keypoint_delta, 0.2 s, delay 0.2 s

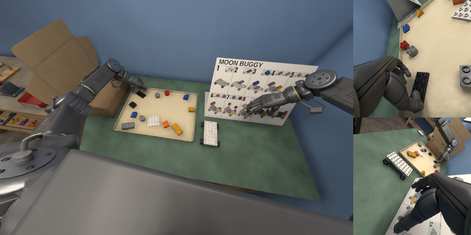R 374 448 291, 0 100 0, -99 0 12, 80, tips 13 -7 104, 18 85 106, 3 85 106, -11 86 102, -23 83 88. L -228 552 518, 0 100 0, -99 0 -14, 20, tips 14 -17 90, 14 -62 91, 5 -37 62, -8 -34 55, -18 -32 50. Camera 577, 0 86 52, 100 0 0

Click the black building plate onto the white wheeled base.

R500500500504500500495500501t500500500i500501500m500500500r500500500l500502499 L502520501496499499505499499t500500500i500500500m500500500r500500500l500500500
